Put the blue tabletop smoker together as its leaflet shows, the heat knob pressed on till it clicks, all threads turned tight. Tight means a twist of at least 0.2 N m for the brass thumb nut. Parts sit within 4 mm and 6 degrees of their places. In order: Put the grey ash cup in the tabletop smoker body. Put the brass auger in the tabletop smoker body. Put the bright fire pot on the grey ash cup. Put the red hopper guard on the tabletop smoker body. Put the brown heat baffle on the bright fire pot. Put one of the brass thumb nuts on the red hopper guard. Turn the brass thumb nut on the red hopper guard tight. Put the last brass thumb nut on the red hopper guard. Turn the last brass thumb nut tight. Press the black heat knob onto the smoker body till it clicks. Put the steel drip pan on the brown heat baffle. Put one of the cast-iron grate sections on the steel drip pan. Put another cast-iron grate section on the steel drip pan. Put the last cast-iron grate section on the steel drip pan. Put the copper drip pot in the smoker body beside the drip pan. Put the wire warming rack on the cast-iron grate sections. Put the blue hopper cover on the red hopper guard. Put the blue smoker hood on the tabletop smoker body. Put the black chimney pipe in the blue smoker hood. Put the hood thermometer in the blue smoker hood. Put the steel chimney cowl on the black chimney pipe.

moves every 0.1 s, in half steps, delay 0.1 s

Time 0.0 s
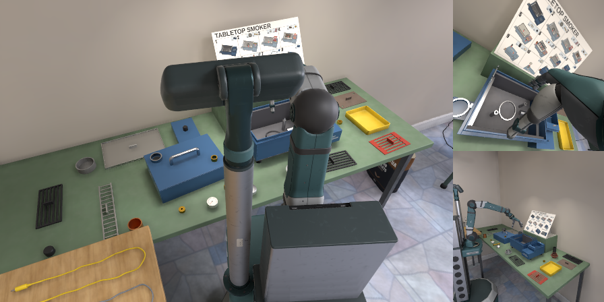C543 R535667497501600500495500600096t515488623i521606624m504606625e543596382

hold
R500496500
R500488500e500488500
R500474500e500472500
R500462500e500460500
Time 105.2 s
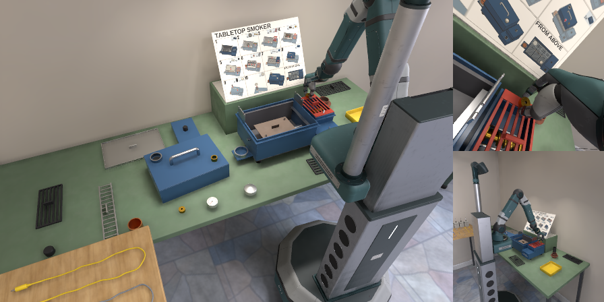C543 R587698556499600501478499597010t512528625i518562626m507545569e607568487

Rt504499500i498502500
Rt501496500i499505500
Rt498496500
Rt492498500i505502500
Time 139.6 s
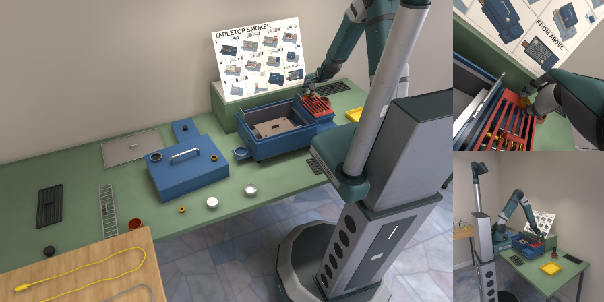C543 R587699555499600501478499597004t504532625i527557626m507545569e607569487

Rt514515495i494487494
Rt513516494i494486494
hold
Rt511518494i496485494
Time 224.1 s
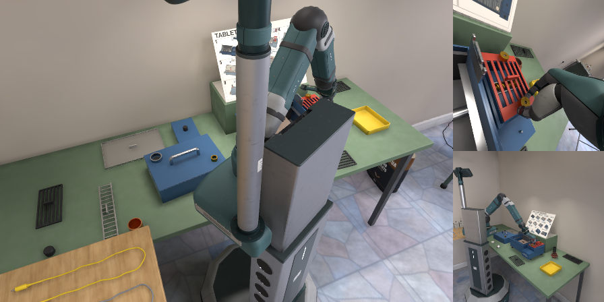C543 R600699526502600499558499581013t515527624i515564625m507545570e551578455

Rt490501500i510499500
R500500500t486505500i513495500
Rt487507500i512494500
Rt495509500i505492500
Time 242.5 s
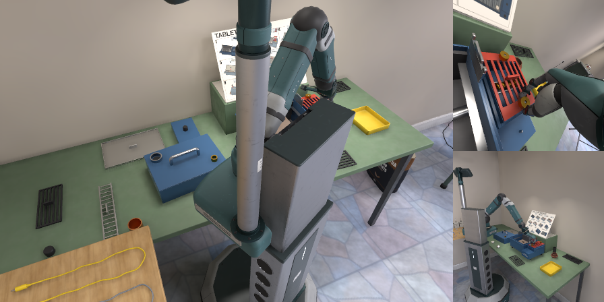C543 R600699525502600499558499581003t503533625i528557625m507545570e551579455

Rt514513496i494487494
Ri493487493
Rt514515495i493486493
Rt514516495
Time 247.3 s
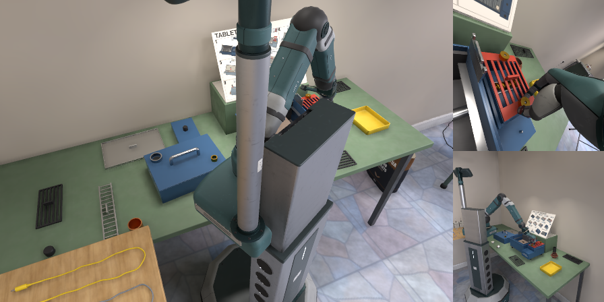C543 R600699526502600499558499581011t515528625i516563626m507545570e551579455

Rt495498500i505502500
Rt489502500i511498500
Rt486506500i514494500
Rt489508500i510493500
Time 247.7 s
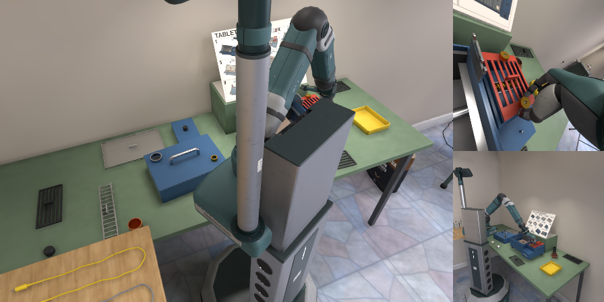C543 R600699526502600499558499581016t510525624i520566626m507545570e551579455

Rt497509500i503491499
Rt506513499i495487497
Rt512516498i492484495
Rt514511499i493488496
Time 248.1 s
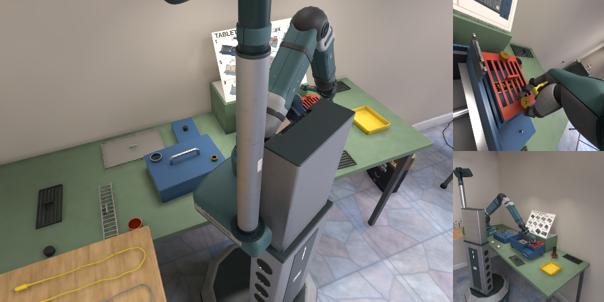C543 R600699525502600499558499581003t501533624i529557625m507545570e551579455

Rt514511498
Ri494488495
Rt514512496i494487494
Rt514514496i494487494
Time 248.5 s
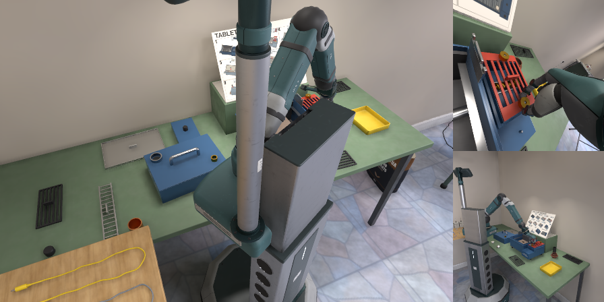C543 R600699526502600499558499581004t504532625i526558626m507545570e551579455

Rt514515495i494486493
Rt514516495
Ri497484494
Rt511518494i498484494
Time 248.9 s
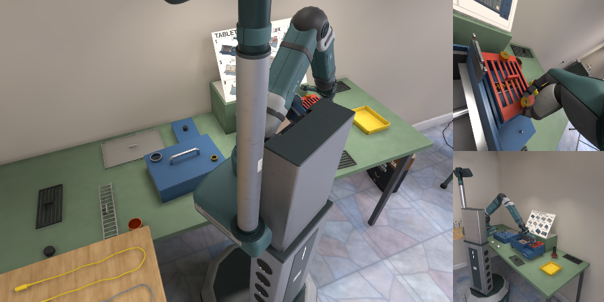C543 R600699526502600499558499581009t509529625i520561626m507545570e551579455

Rt504500500i496501500
Rt503497499i498503499
Rt501496500i500504500
Rt497497500i503503500
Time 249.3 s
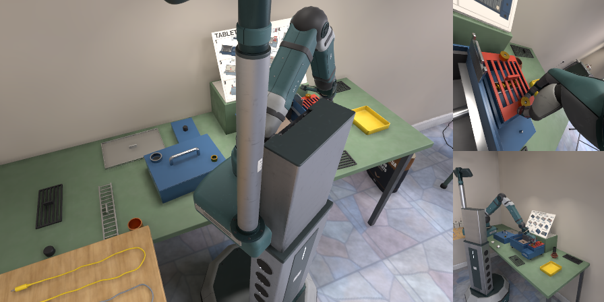C543 R600699526502600499558499581013t515527625i515564626m507545570e551579455

Rt491500500i509500500
Rt486504500i513496500
Rt487507500i513493500
Rt493509499i506492499
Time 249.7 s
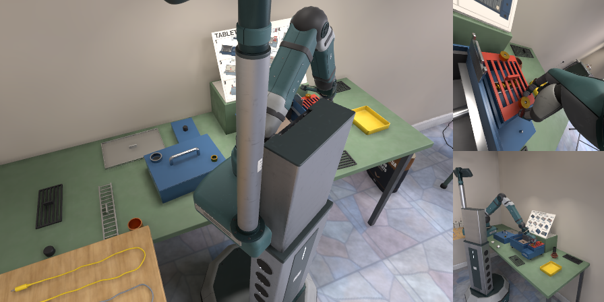C543 R600699526502600499558499581015t507525625i524565626m507545570e551579455

Rt503512499i498489498
Rt511516498i492485495
Rt513516498i492484495
Rt514511499i494488496
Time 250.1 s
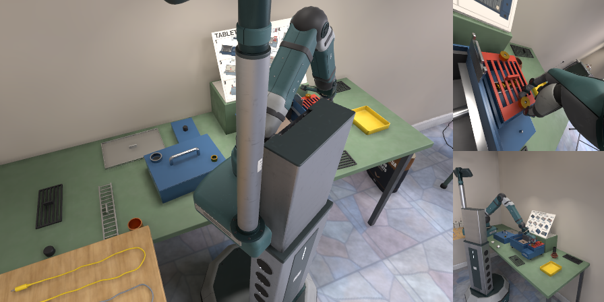C543 R600699525502600499558499581002t502533625i528557625m507545570e551579455

Rt514511498i494488495
Rt514512497i493488494
Rt514513496
Rt514514495i494486494
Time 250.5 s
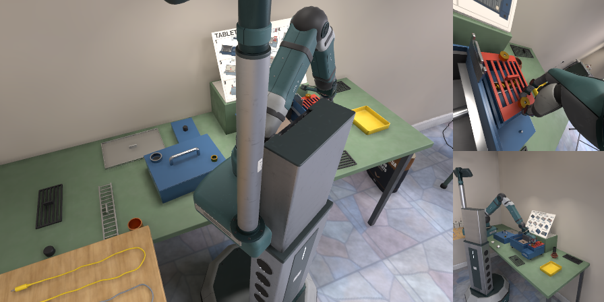C543 R600699526502600499558499581005t505532625i526558626m507545570e551579455

Rt514516495
Rt513517494i496485494
Rt512518494i497484494
hold
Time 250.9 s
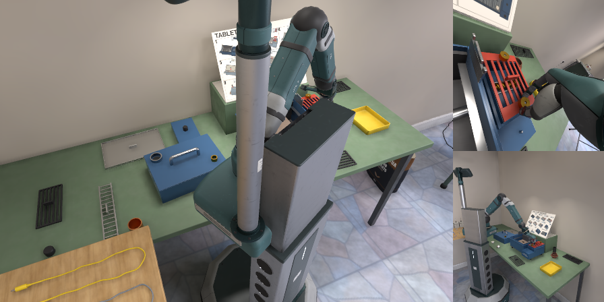C543 R600699526502600499558499581009t510528625i520561626m507545570e551579455

Rt504513496i500488496
Rt501502499i500499499
Rt500496500i500505500
hold
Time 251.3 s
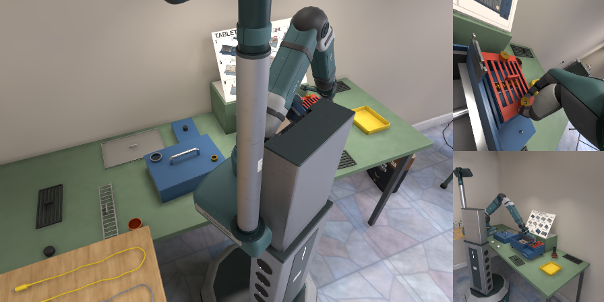C543 R600699526502600499558499581011t515528625i516563626m507545570e551579455

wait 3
R500500500
Rt500501500m500500502
Ri500501500m499499504
hold
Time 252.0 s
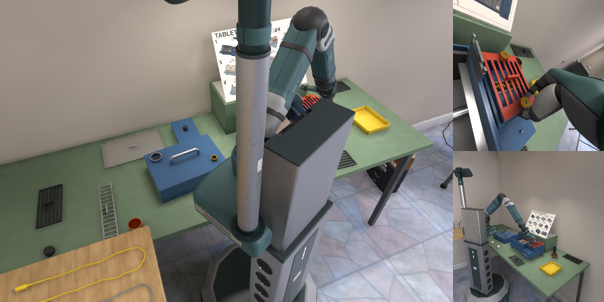C543 R600699526502600499558499581016t515525625i515567626m507545571e551579455

Rt500506500i500493500m499499503
Ri500493500
Rt499506500i500493500m500500501
Rt500504499i501495499
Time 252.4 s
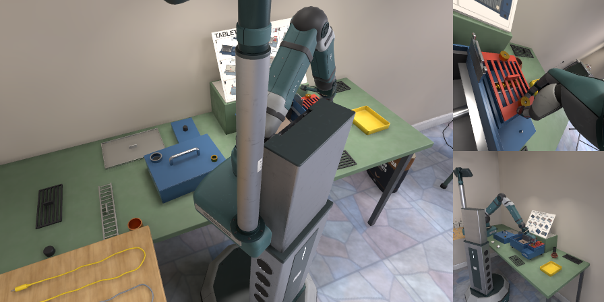C543 R600699525502600499558499581011t515527625i515564627m506544574e551579455

Rt500510497i501489496m500500498
Rt501516495i502484494m500500497
Rt501517495i503483494
Rm500500497
Rm500500497
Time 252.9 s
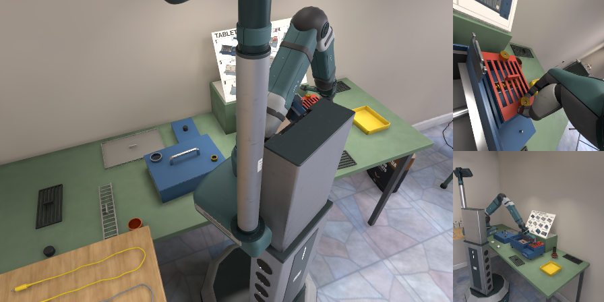C543 R600699525502600499558499581010t516528625i515562626m506544572e551579455

Rm500500497
hold
Rm500500497
hold
hold
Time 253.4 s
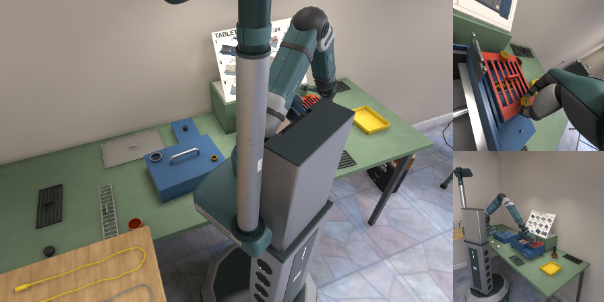C543 R600699525502600499558499581010t515528625i516562626m506544567e551579455

Rm500500497
hold
hold
Rt502517495m500501498
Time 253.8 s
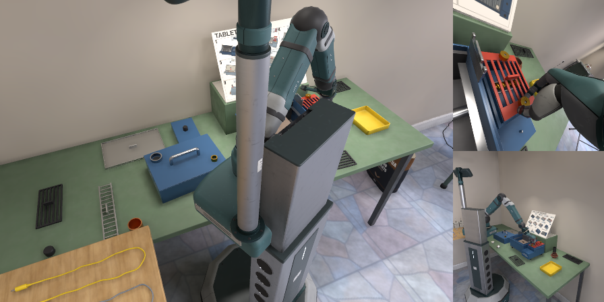C543 R600699525502600499558499581010t515528625i516562626m506544564e551579455

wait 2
Rt501508498i501492498m500499502
Rt500496500i500504500m500499503
Rt498495500i502505500m500499504
Rt493497500i506503500m500500503
Rt488502500i512498500m500500503
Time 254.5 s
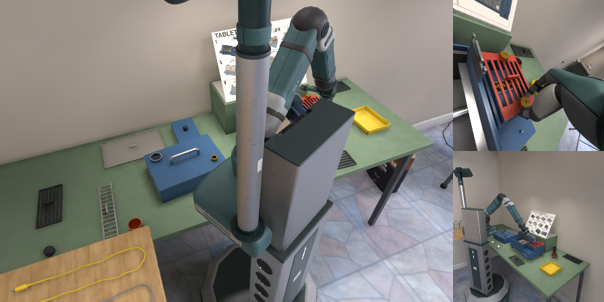C543 R600699525502600499558499581015t515525625i517566626m506544566e551579455

Rt486507500i513493500
Rt490508500i509492500
Rt499511500i501490499m500500501
Rt509514499i494486497m500500501
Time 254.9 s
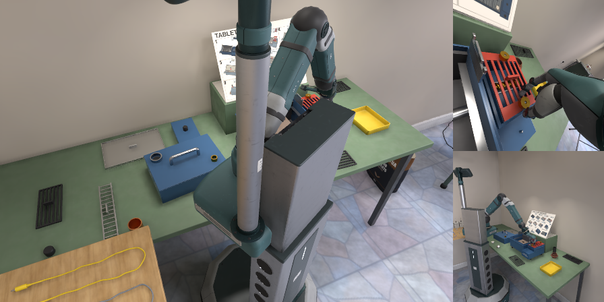C543 R600699526502600499558499581006t500531625i531560626m506544569e551579455

Rt513516497i491484494
Rt515510499i493488496m500500501
Rt514510498i493488495
Rt514511498i493488495m500500501
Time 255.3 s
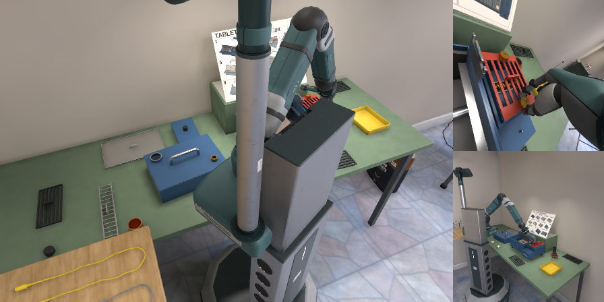C543 R600699525502600499558499581002t503533625i528556626m506544570e551579455

Rt515512497i493488494
Rt515513496i493487494
Rt515515495i494486493
Ri494485494
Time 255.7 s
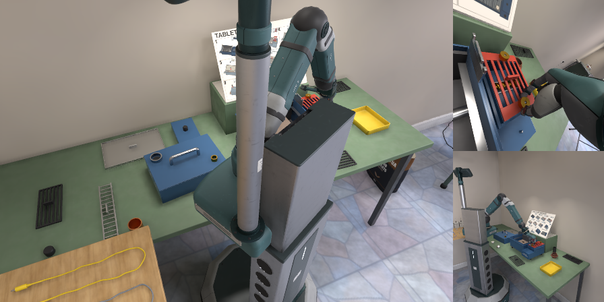C543 R600699526502600499558499581007t507530625i523560626m506544570e551579455

Rt513518494
hold
Rt504500499i498501499
Rt502496499i499504499
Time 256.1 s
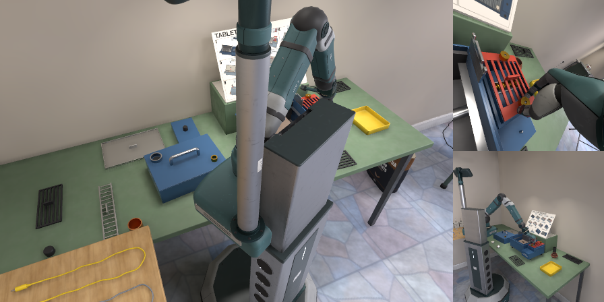C543 R600699526502600499558499581010t516528625i516562626m506544570e551579455

Rt500496500i499504500
Rt496497500i504503500
Rt489501500i510499500
Rt485505500i515495500
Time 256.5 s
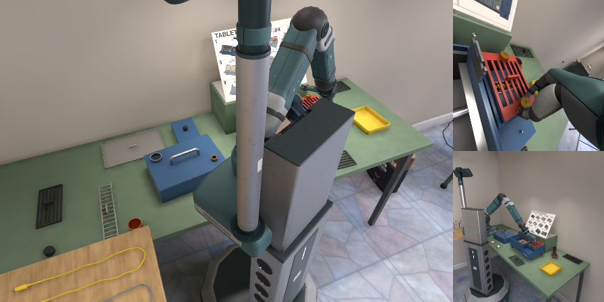C543 R600699526502600499558499581016t515524625i517567626m506544570e551579455

Rt486508500i513493500
Rt494509500i505491499
Rt505513499i497488497
Rt512516498i491484495
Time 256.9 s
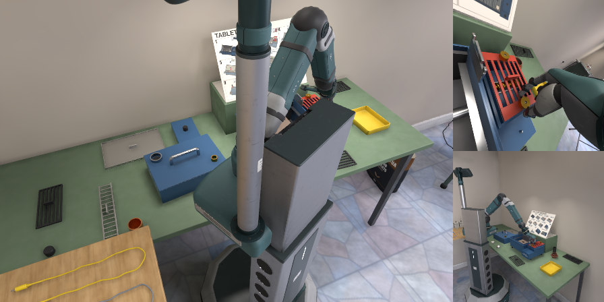C543 R600699525502600499558499581004t500532625i531558625m506544570e551579455

Rt515511499
Ri493488496
Rt514511498
Rt514512497i493488495
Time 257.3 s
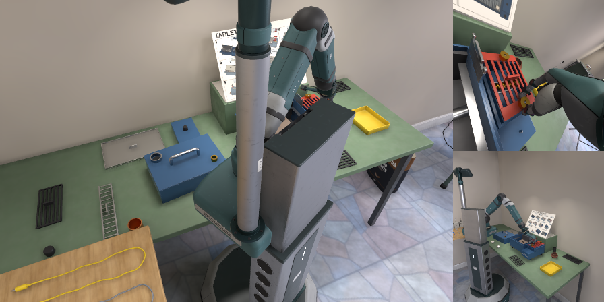C543 R600699525502600499558499581004t504532625i528557626m506544570e551579455

Rt514514496i493487494
Rt514515495i493487494
Rt513517494i494486493
Ri495485494
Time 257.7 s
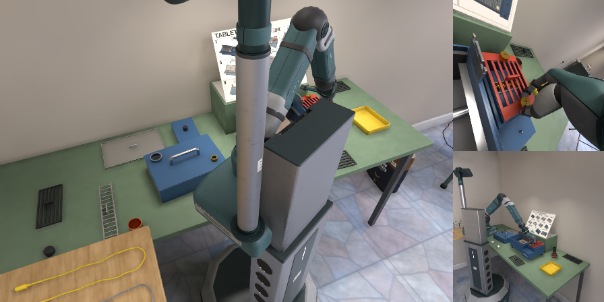C543 R600699526502600499558499582008t511529626i523560626m506544570e551579455

Rt509519494
Rt501500499i496501500
Rt500497499i498503500
Rt499495500i498505500
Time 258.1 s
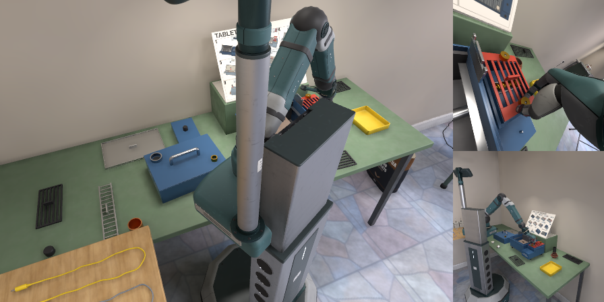C543 R600699526502600499558499582011t518528625i516563626m506544570e551579455

Rt497497500i502503500
Rt491499500i508501500
Rt485504500i513497500
Rt484507500i514493500
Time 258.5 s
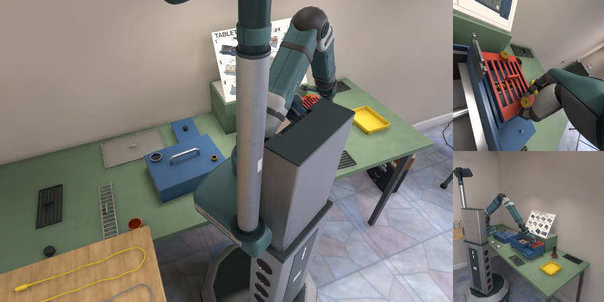C543 R600699525502600499558499581016t512524625i520566626m506544570e551579455

Rt490509499i508492499
Rt501511499i500489498
Rt510515499i493485496
Rt513516498i491484495
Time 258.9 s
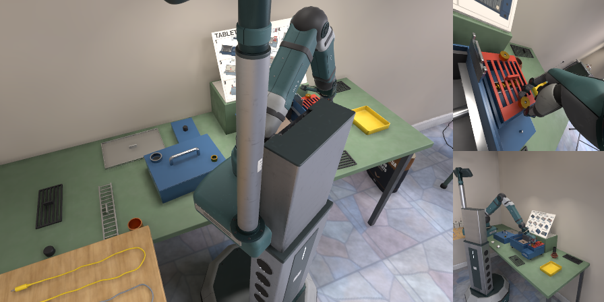C543 R600699525502600499558499581001t501534625i529556625m506544570e551579455

Rt515510499i493489496
Rt515510498
Rt515511497i494488494
Rt515513496i494488494
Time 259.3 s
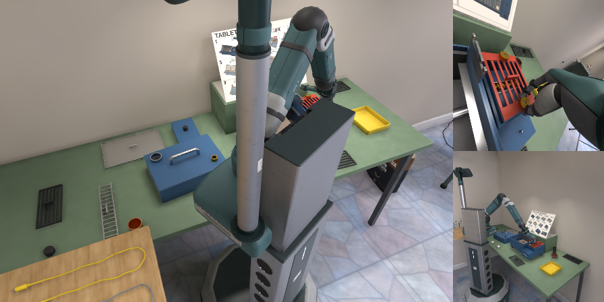C543 R600699526502600499558499581004t504532625i527557626m506544570e551579455

Ri493487494
Rt514515495
Rt514516495i494486494
hold
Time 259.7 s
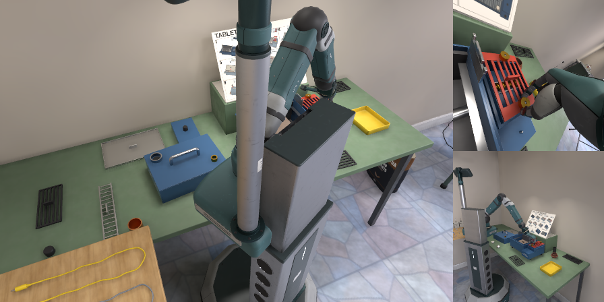C543 R600699526502600499558499582007t507529624i521560626m506544570e551579455

Rt514518495
Rt508514496i500488496
Rt508504499i499498499
Rt508496500i498505500
